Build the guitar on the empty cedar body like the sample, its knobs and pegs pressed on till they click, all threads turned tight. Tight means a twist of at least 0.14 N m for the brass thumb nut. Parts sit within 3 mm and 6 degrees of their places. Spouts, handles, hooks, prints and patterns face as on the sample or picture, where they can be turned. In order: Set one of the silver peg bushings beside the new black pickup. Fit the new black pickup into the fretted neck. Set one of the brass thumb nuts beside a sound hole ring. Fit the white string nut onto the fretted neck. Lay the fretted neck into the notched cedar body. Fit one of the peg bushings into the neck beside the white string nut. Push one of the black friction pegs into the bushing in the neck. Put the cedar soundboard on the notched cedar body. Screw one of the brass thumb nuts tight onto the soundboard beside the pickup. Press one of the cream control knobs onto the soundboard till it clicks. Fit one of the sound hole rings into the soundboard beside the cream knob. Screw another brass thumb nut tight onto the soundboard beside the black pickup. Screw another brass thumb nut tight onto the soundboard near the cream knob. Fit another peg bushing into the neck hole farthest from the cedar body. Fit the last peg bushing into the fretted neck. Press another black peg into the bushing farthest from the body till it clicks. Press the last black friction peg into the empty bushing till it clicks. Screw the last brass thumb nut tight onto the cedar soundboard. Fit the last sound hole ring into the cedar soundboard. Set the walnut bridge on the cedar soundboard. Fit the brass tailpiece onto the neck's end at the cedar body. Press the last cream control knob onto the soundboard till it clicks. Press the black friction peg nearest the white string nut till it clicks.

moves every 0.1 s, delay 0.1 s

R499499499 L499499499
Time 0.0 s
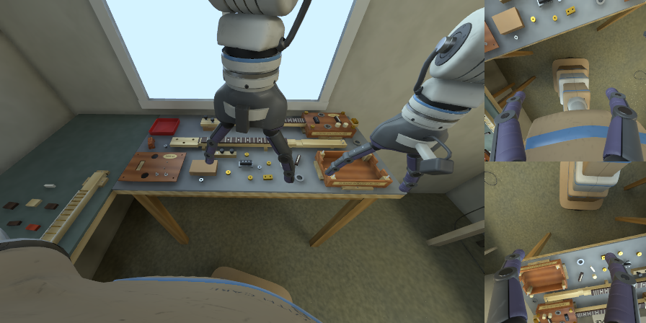C548 R566572303500600500404500528126t500426646i500574647e598493259 L501557298500600500596500472126t500575646i500426647e445481294 E517548

R499496499e501502503 L499497499
R499491499e503501506 L499491499e502495503
R499483499e505497509 L499483499e502489505
R499476499e503491508 L499477499e503484505
R499472498e500484504 L499472498e503481502
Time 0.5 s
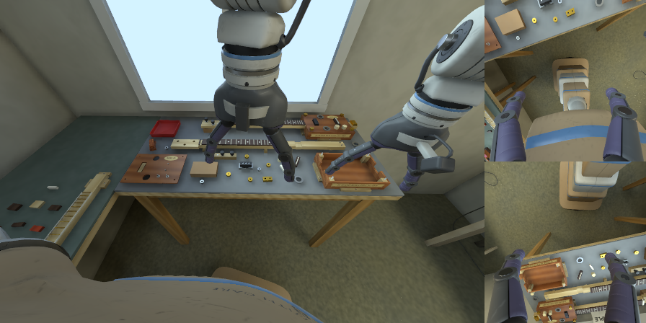C548 R566572303500600500404500528126t500426646i500574647e599497260 L501556298500600500596500472126t500575646i500426647e445483295 E517548

R499473498e498479501 L499473498e503480501
R499477498e498479501 L499477498e502481502
R499479499e498480502 L499479499e502482503
R499479499e498480502 L499479499e502482503
R499478499e498479501 L499478499e502482503
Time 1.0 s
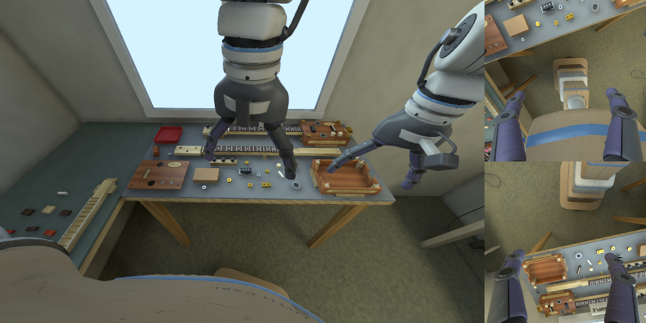C548 R566571303500600500404500528126t500426646i500574647e600498262 L501555298500600500596500472126t500575646i500426647e446484296 E517548

R499478499e499480501 L499479499e502483503
R499479499e499481501 L499479499e502484504
R499482499e500482502 L499482499e502485506
R499489499e501487503 L499489499e503490508
R499495499 Le502497506
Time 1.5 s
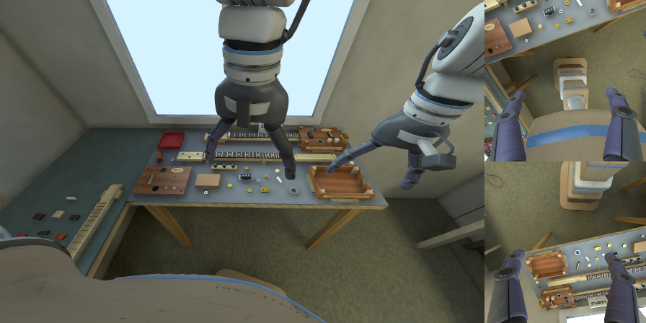C548 R566572304500600500404500528126t500426646i500574647e600498262 L502556298500600500596500472126t500575646i500426647e447486298 E517548

hold
hold
hold
hold
R501504497500497500500t500510500i500490500e501500499 L495504501500496500500t500489500i500511500e496501502
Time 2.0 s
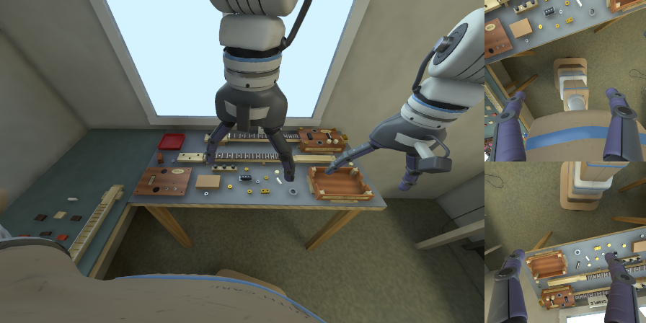C548 R566572303500600500404500528126t500426646i500574647e600498262 L501557298500600500596500472126t500575646i500426647e447486300 E517548

R505510496500494500500t500512500i500488500e503499496 L491510504500491500500t500488500i500512500e491502504
R509517496500491500500t500511500i500489500e506499495 L486517508500486500500t500489500i500511500e486503506
R512522495500489500500t500508499i500490499e508500495 L483522511500481500500t500492499i500510499e483503508
R515530493501485500500t500506500i500489500e513507497 L478529514500476500500t500494500i500511500e480505509
R519536491501482500500t500505500i500489500 L474535516500472500500t500495500i500511500e479510513
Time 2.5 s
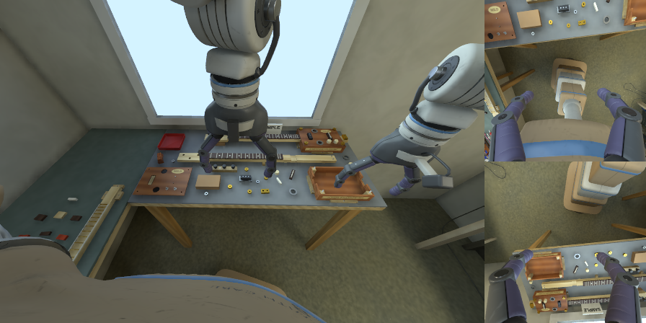C548 R571582302500600500401500513101t500440646i500558647e602498260 L496566303500600500600500496101t500559646i500442647e442487302 E517548

R521539491500480500500t500506500i500488500 L473538518500469500500t500494500i500512500e480518518
R522542490500479500500t500507500i500489500 L472540519501467500500t500493500i500512500
R522542491501479500500t500508500i500489500 L471539519501467500500t500492500i500512500
R522541490501479500500t500508500i500488500 L471538519501468500500t500492500i500512500
R522541490500479500500t500508500i500488500e518530500 L471539519500468500500t500492500i500512500
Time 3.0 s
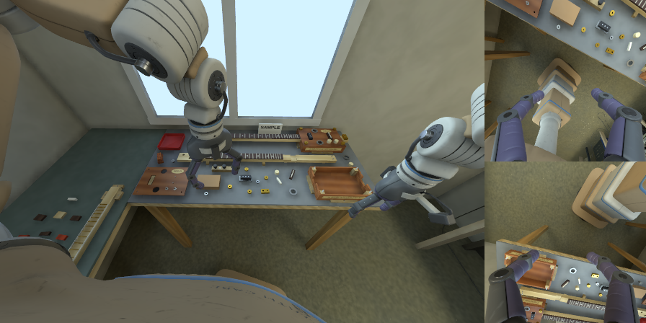C548 R583604297499600500403500476074t500451646i500542647e613508259 L481587313500600500586500551074t500549646i500459647e430497311 E517548

R522541490500479499500t500508500i500488500e517533500 L471540519500467500500t500492500i500512500
R519536492501481499500t500508500i500489500e515532498 L472540519501468500500t500492500i500511500
R517533493501483500500t500511500i500495500e513528496 L472540519501468500500t500489500i500505500
R515528493501485500500t500512500i500496500e508521497 L472539519501468500500t500488500i500504500
R513523494500487500500t500512500e507519497 L472538518501468500500t500488500
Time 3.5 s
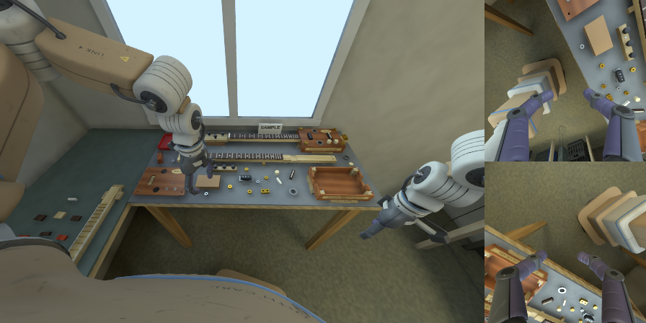C548 R594625293499600500417499444046t500464646i500527647e621524257 L466609324500600499541501591046t500535646i500473647e419513319 E517548

R510518495500490500500t500510498i500481495e505518498 L473537517501470501500t500490498i500518495
R507512496501493499500t500504500i500499500e504514498 L476533516501473501500t500496500i500501500
R504507497501496499500e502511499 L480528514501477500500
R502504498500498500500e501508500 L483523511501480500500i500492502
Re500504501 L486518508500484500500
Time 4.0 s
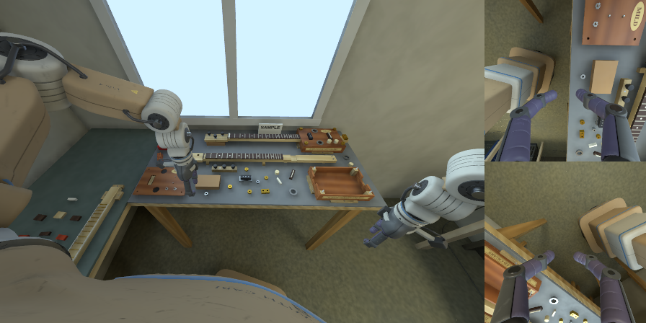C548 R598633292500600500426500432033t500474646i500524647e625532255 L453628333499600500489500599032t500526646i500477646e410528321 E517548

L490512507501489500500
L493508504501493500500
L496505501500495500500
L498501500
hold
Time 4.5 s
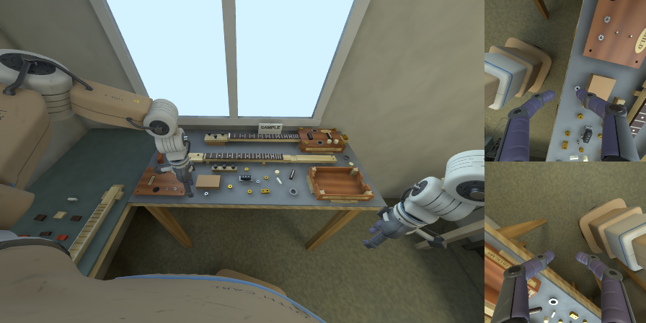C548 R598633292500600500426500432034t500474646i500525647e625533255 L450633336499600499475500597034t500526646i500475647e408532321 E517548

hold
hold
hold
R499498498 L500498498
L500497498
R500498498
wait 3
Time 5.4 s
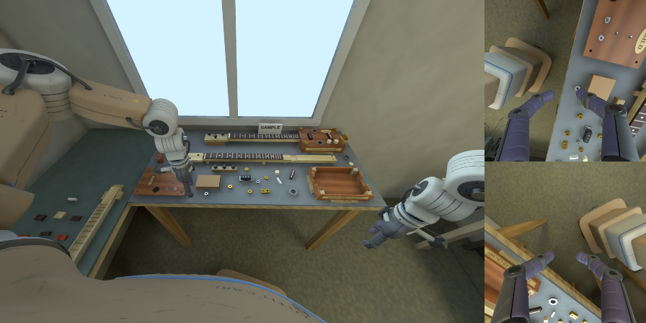C548 R598633292500600500426500432034t500474646i500525647e625533255 L450633336499600500476500597034t500526646i500475647e408532321 E517548

E491503
E468510
E436520
E409528
E399531
E409528
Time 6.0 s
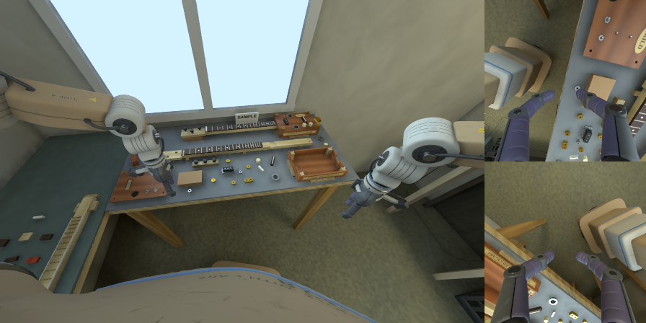C552 R584632312500600500442500418034t500474646i500525647e617532282 L429632324500600499456500590034t500526646i500475647e392531301 E505552

L500499498501500500500 E438519
hold
hold
L500498499
hold
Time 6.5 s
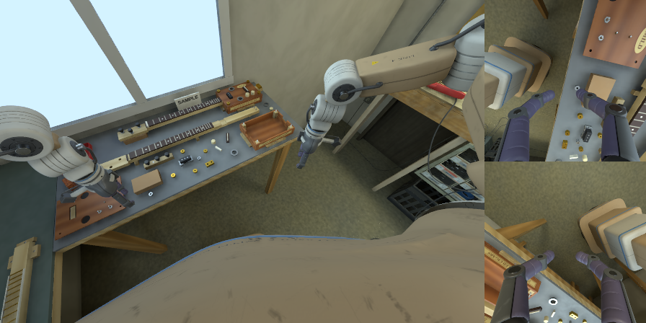C558 R554630336500600500471500404034t500474646i500525647e595530318 L403630298500600500430500571034t500526646i500475647e375529264 E486557

hold
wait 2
B503501502
B508503506
B515505511
B521507515
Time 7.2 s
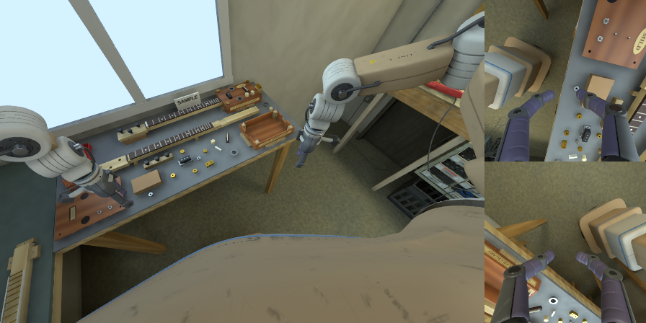C558 R553630336500600500472500404034t500474646i500525647e594530319 L403630298499600500429499571034t500526646i500475647e374529264 E486557

B527510518
B532512522
R499498498 B536513525
B539514528
B541516530
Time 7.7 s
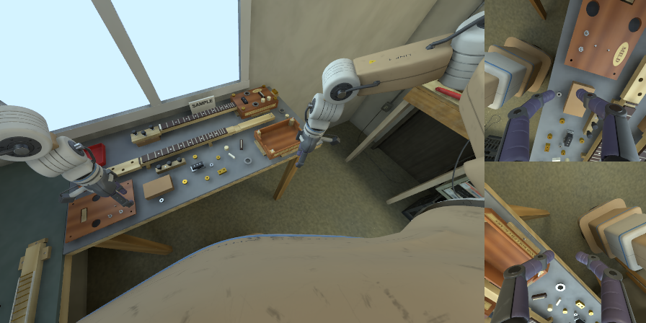C558 R553630336500600500472500404034t500474646i500525647e595530319 L403630298500600500429500571034t500526646i500475647e375529263 E486557

B542516530
B541515529
B541515529
B538514527
B534513524
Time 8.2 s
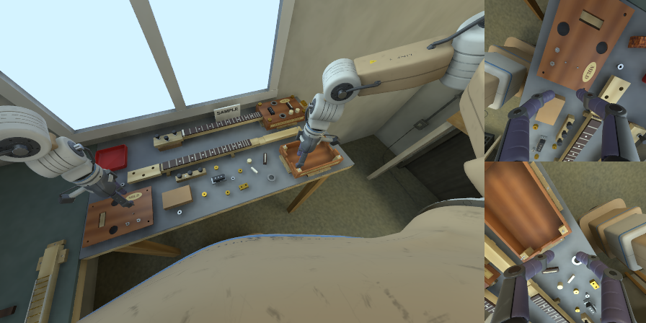C558 R553630336500600500472500404034t500474646i500525647e595530318 L403630298500600500429500571034t500526646i500475647e375529263 E486557

B531511522
B526509518
B520507514
B513505510
B507502505
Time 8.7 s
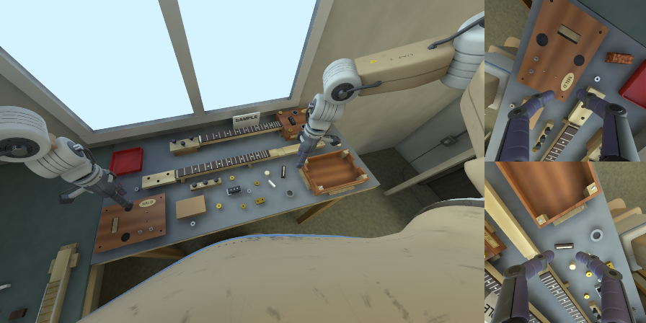C558 R553630335500600500472500404034t500474646i500525647e596530318 L403630297500600500429500571034t500526646i500475647e375529262 E486557

hold
hold
hold
hold
hold
